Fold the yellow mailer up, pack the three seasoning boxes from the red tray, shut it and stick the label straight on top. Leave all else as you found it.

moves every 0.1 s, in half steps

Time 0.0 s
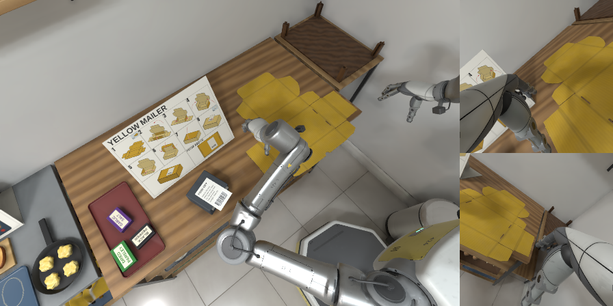C564 R647683384500600500450500587104t509490633i525612635m507613635r489613631e741660374 L522696362500600500550500413103t509510633i525388635m506387635r489387631e500685268

R500498498 L500498498
R500496498 L500496498
R502490498e498494502 L502490498e500494502
R502482498e498486500 L502482498e500484502
R502474498e498476502 L502472498e500476502
R500466498e496470503 L500466498e502470502
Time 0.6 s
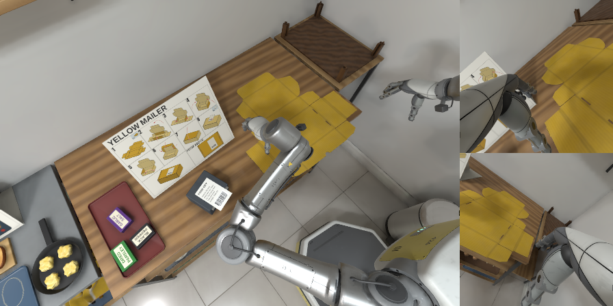C564 R647680384500600500450500587104t509490633i525612635m507613635r489613631e741657374 L522692362500600500550500413103t509510633i525388635m506387635r489387631e500682268

R500458498e496462503 L500458498e502462502
R499454496e498456502 L499454496e500456502
R500446498e496454503 L499446496e501452504
R502442498e494454503 L500442498e501450504
R502444498e494454503 L502446498e501450504
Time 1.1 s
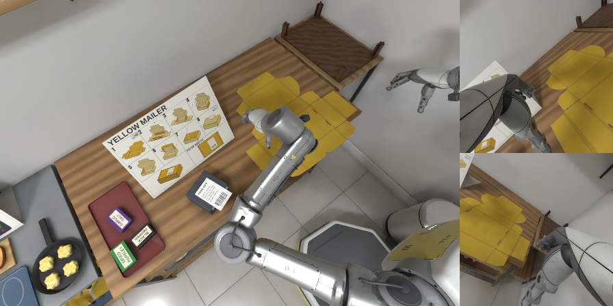C564 R647667384500600500450500587104t509490633i525612635m507613635r489613631e741645374 L522680362500600500550500413103t509510633i525388635m506387635r489387631e500670268

R500448498e496454503 L502448498e501452504
R500456498e496458503 L500456498e500458502
R499458496e498460502 L500458498e500460502
R499458496e498462502 L500460498e500462502
R502458498e496466503 L502458498e501464504
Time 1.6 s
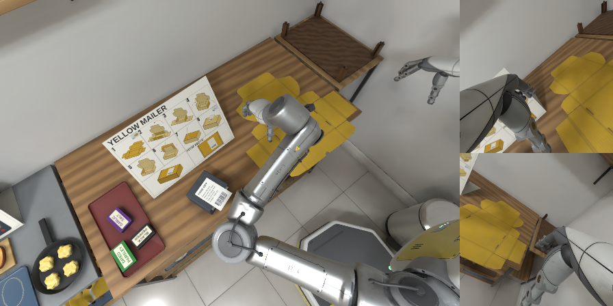C564 R647655384500600500450500587104t509490633i525612635m507613635r489613631e741633374 L522668362500600500550500413103t509510633i525388635m506387635r489387631e500658268

R502462498e498468502 L502462498e503466504
R500460498e498462502 L502460498e502462502
R500454498e496456503 L500454498e500456502
R500454498e496458503 L499454496e500456502
R501458496e498462502 L499458496e500460502
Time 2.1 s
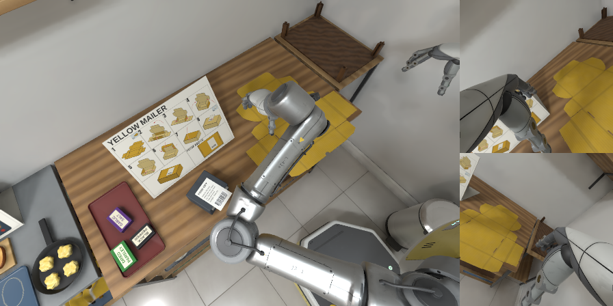C564 R647646384500600500450500587104t509490633i525612635m507613635r489613631e741623374 L522658362500600500550500413103t509510633i525388635m506387635r489387631e500647268

R501458496e498462502 L500458498e500462502
R500458498e496462503 L502458498e501462504
R500458498e496464503 L502458498e501464504
R500462498e496468503 L500462498e501466504
R502470498e498474502 L500470498e502470502
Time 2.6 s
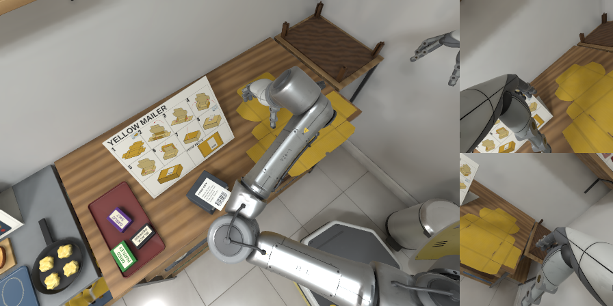C564 R647634384500600500450500587104t509490633i525612635m507613635r489613631e741612374 L522647362500600500550500413103t509510633i525388635m506387635r489387631e500637268

R502462498e496466503 L502462498e502464502
R501454496e496458503 L502454498e502458502
R499448496e496454503 L501448496e500454502
R499456496e496460503 L499456496e500460502
R500458498e496464503 L500458498e500462502
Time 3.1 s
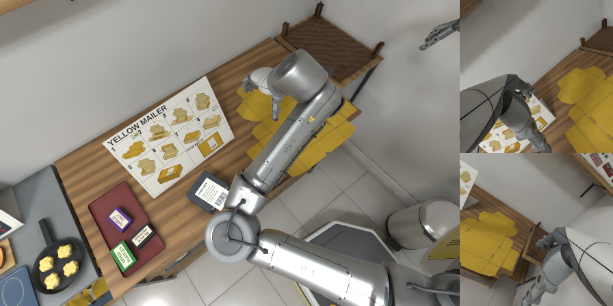C564 R647623384500600500450500587104t509490633i525612635m507613635r489613631e741602374 L522636362500600500550500413103t509510633i525388635m506387635r489387631e500627268

R500464498e498468502 L500464498e502464502
R502458498e496462503 L500458498e500460502
R502456498e496460503 L502458498e500460502
R502456498e496460503 L501456496e501460504
R499458496e496462503 L501458496e502462502
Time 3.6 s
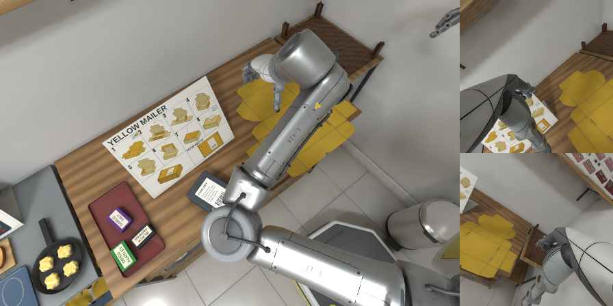C564 R647613384500600500450500587104t509490633i525612635m507613635r489613631e741591374 L522626362500600500550500413103t509510633i525388635m506387635r489387631e500616268

R499460496e496462503 L500458498e502460502
R500464498e498462502 L500464498e502462500
R502470498e500468500 L500472498e502470500
R502478498e498480500 L501478496e503480504
R501488496 L501486496e500490502
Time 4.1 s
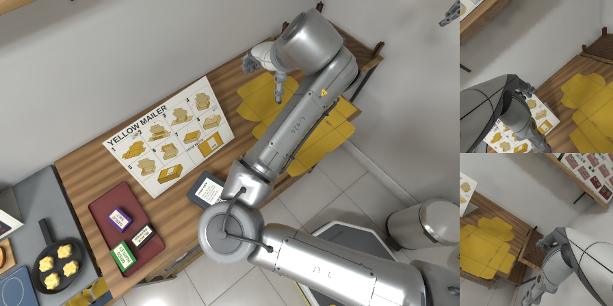C564 R647605384500600500450500587104t509490633i525612635m507613635r489613631e741582374 L522618362500600500550500413103t509510633i525388635m506387635r489387631e500607268

hold
R500496498
hold
hold
hold
hold
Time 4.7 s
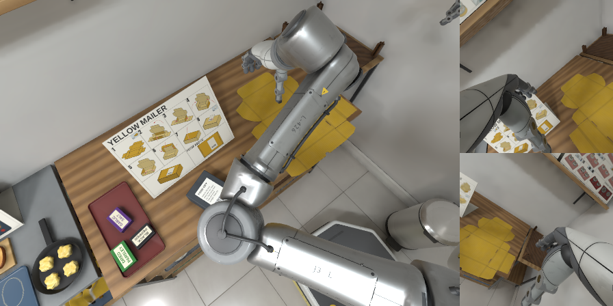C564 R647605384500600500450500587104t509490633i525612635m507613635r489613631e741582374 L522617362500600500550500413103t509510633i525388635m506387635r489387631e500607267

R497500492498500502500
R490502488493502507500
R482506479486504515500e498512502
R473508472479506522500e500512500
R467508463472510527500e504514499
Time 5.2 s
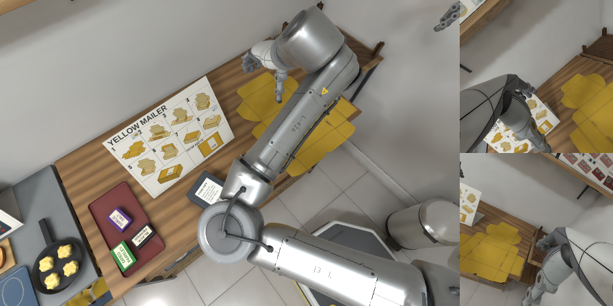C564 R643606381490599491452503588104t509490633i525612635m507613635r489613631e741583374 L522617362500600500550500413103t509510633i525388635m506387635r489387631e500607267

R462508454463514531500e502522502
R454504447453516536500e500524500
R449496442446520540500e502532502
R449488438436526541500e504536501
R448476436424530543500e510534498
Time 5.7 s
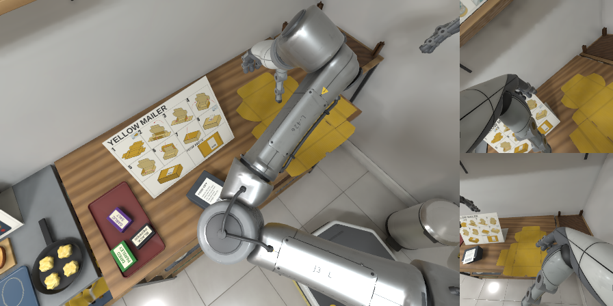C564 R627605364452574453464533587104t509490633i525612635m506613635r489613631e742589374 L522617362500600500550500413103t509510633i525388635m506387635r489387631e500607268

R451466439412534545500e509534494
R453452449402540543500e509542494
R459440464391542541500e509548492
R465432486379544537500e512548490 L500498498
R473430509368546535500e514546485
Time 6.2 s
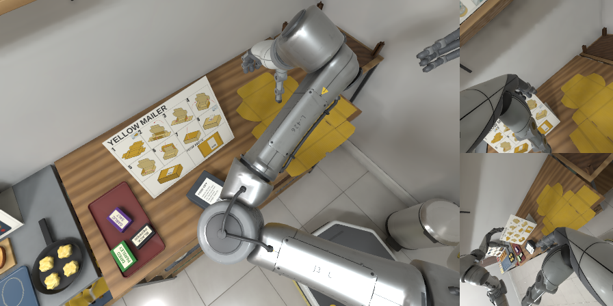C564 R615587355417494445468586539104t509490633i525612635m506613635r489613631e745598372 L522617362500600500550500413103t509510633i525388635m506387635r489387631e500607268

R481434534359548530500
R492440560351546530500
R499450587339544530500
R505466615327540534500
R509494638316538538500
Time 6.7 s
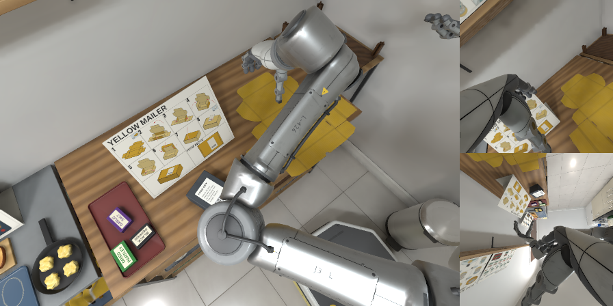C564 R614573381420451535441552438104t509490633i525612635m506613635r489613631e748610368 L522617362500600500550500413103t509510633i525388635m506387635r489387631e500607267

R514534652310538541500
R516580653308538543500
R520628639312540540500
R515664609321540535500
R495670568340540527500e451580496
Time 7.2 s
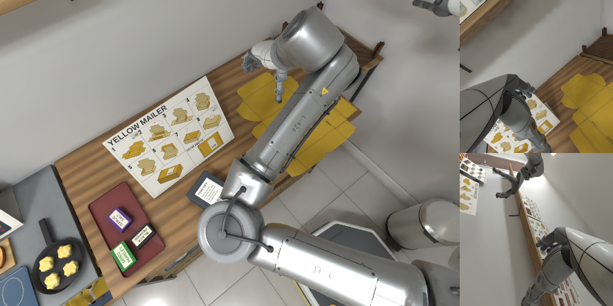C564 R618601416445532577426439473104t509490633i525612635m506613635r489613631e745628365 L522617362500600500550500413103t509510633i525388635m506387635r489387631e500607267

R455644522371534514500e416574516
R423612491402522495500e388554533
R428592482421518479500e391526539
R463598486426522472500e418508530
R502602489428530468500e445494524
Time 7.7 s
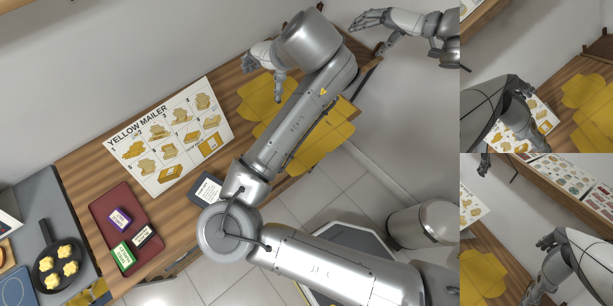C564 R606638416467590527427457553104t509490633i525612635m506613635r489613631e722639371 L522617362500600500550500413103t509510633i525388635m506387635r489387631e500607268

R529598489433532467500e463490519
R540588483439532466500
R541574477448530466500
R538556473456526467500
R534544472464522470500
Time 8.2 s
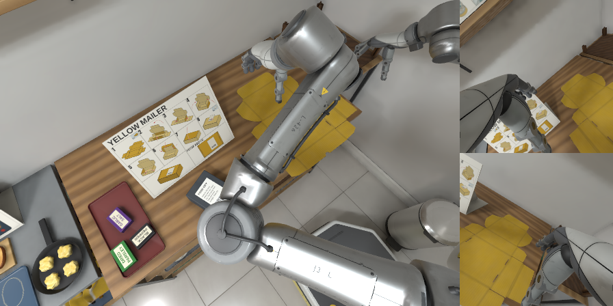C564 R617659409496598483441511580104t509490633i525612635m506613635r489613631e716637374 L522617362500600500550500413103t509510633i525388635m506387635r489387631e500607267

R530532475471518474500
R527522477476514480500
R521516482483510483500
R516510487490506488500
R509504492495504493500
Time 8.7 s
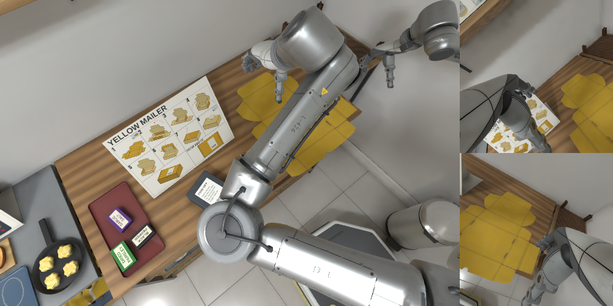C564 R623665404508594467453533582104t509490633i525612635m506613635r489613631e713636376 L522617362500600500550500413103t509510633i525388635m506387635r489387631e500607267

R504500497497502496500
hold
hold
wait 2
R501496496
hold
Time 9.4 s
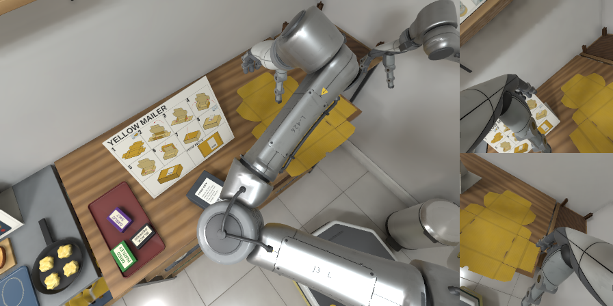C564 R623665404509594466454534582104t509490633i525612635m506613635r489613631e713636376 L522617362500600500550500413103t509510633i525388635m506387635r489387631e500607267

hold
R502498498
B503499502
B511497506
B523493511
B533490516
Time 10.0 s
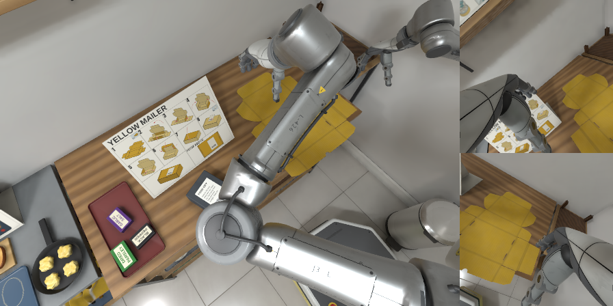C564 R621664405509594466453534581104t509490633i525612635m506613635r489613631e710636381 L521616362500600500551500414103t509510633i525388635m506387635r489387631e499607270

B540489520
R501502504 B544488522
B544488523
B540489521
B533491517
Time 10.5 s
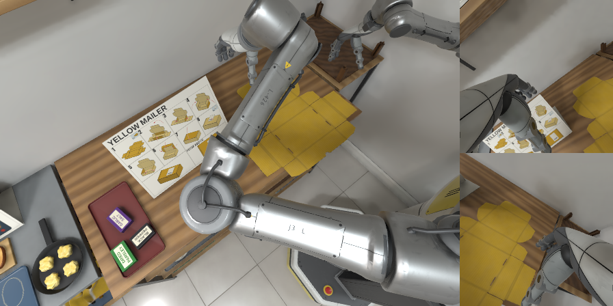C564 R601665427512593467446535577104t509490633i525612635m506613635r489613631e693636407 L504618376500600500558499419103t509510633i525388635m506387635r489387631e491607279

B524493512
B512496507
hold
hold
hold
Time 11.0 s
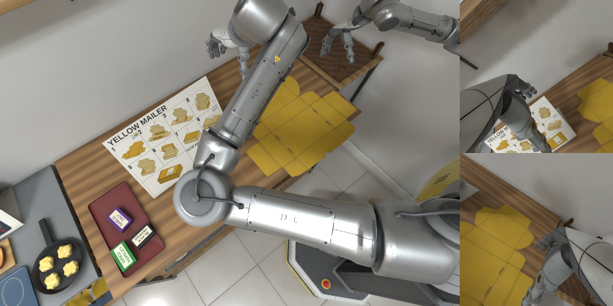C564 R596664432513594467445534576104t509490633i525612635m506613635r489613631e688636414 L500617378500600500560500420103t509510633i525388635m506387635r489387631e489607282

hold
hold
hold
hold
hold
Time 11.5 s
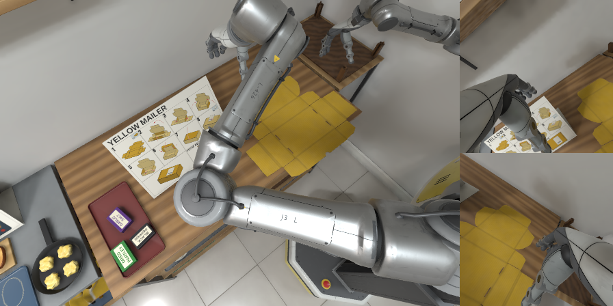C564 R595665432513594467445534576104t509490633i525612635m506613635r489613631e688636414 L500617379500600500560500420103t509510633i525388635m506387635r489387631e489607282

hold
hold
R470512523496504499500 L526538496500506500500t500498501i500502501m500502500r500502500
R437526547494506499500 L553576491500512500500t501494501i500506501m500506500r500506500
R423536558491508497500 L565596487500516500500t501492500i500509500m500509500r500509500
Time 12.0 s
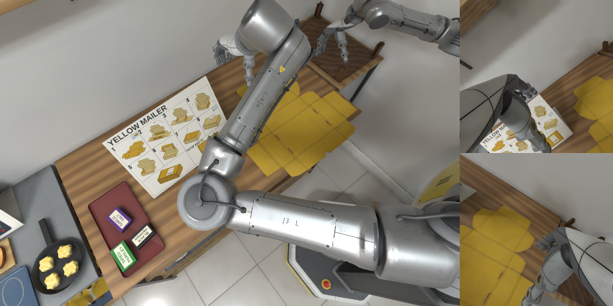C564 R590667436513592464446537576104t509490633i525612635m506613635r489613631e681636415 L505625377500600500557500418100t509507634i525392636m506390635r489390631e490612281

R425538558491508497500 L567592487500516500500t502490500i500508499m500510500r500510500
R428540555492510499500 L571590488500516500500t502490500m500510500r500510500
R430544555494512499500 L573588489500516498500t502490500i500505499m500511500r500510500
R437552549494512499500 L574588491500516498500t502490500i500507500m500511500r500511500
R443558544492512499500 L572588494500516500500t502490500i500510500m500511500r500511500
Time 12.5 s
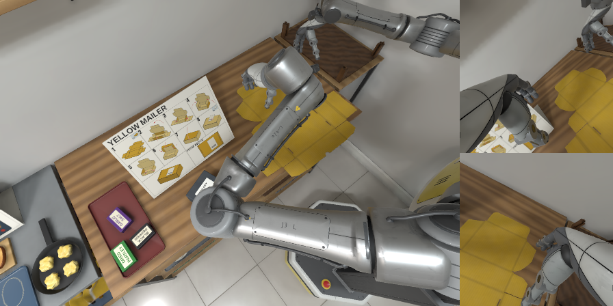C564 R571679451512588454454546576104t509490633i525612635m506613635r489613631e656633414 L523649375500600500544500410069t512491634i525404635m506407635r489407631e494628278

R453564536492512499500 L572586494500516500500t502490500i500510500m500505500r500506500
R464564528494512499500 L574584495500516500500t501496500i500506500m500505500r500505500
R480568516496510499500 L576584495500514498500t500497500i500505500m500504500r500504500e529554503
R493570505498506498500 L577582497500516498500i500501500m500501500
R500576500500504500500 L577580497502520500500t500490499i500506500m500502500
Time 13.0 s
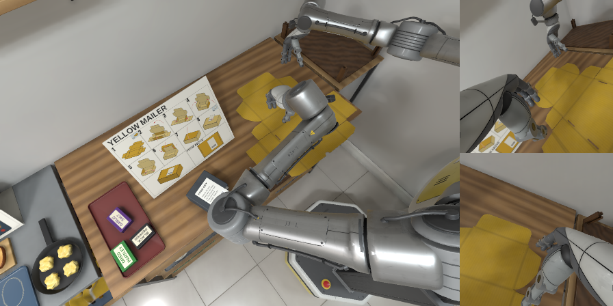C564 R562694457509584446461553575104t509490633i525612635m506613635r489613631e636631408 L540669374500600500533500405051t513483634i525414635m506416635r489416631e502643278

R502576498 L579580499502524500500t500499500i500502500m500501500
R502552498 L579580501500526500500t500496500i500504500m500503500
L580578503500526500500t499504500i500499500m500501500
R503500495 L582576502500528498500e532536511
L584574504502528498500i500499500m500499500e533532513
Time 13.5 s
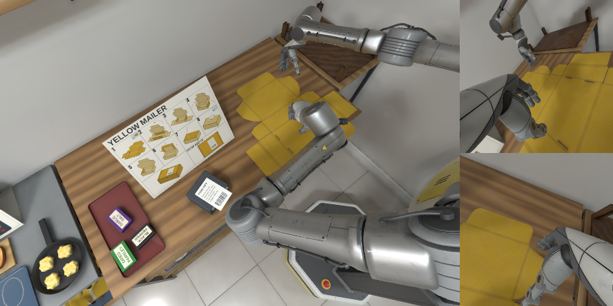C564 R562707458509584446462553576104t509490633i525612635m506613635r489613631e629632404 L563692374500600500508500400046t514480634i525417635m506418635r489416631e511655280

L584574506502528500500
L586574506500528500500
L587574508500528500500
L581566509502526498500
L552540505502516498500
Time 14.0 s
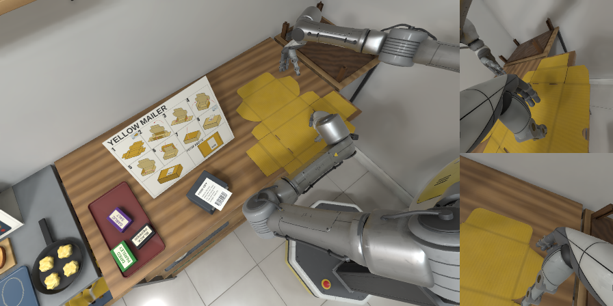C564 R562707458509584446462553576104t509490633i525612635m506613635r489613631e630632404 L585712376499600500483500401048t513481634i525417635m506417635r489416631e522664285

L518514501
hold
hold
L500498498500500500500
hold
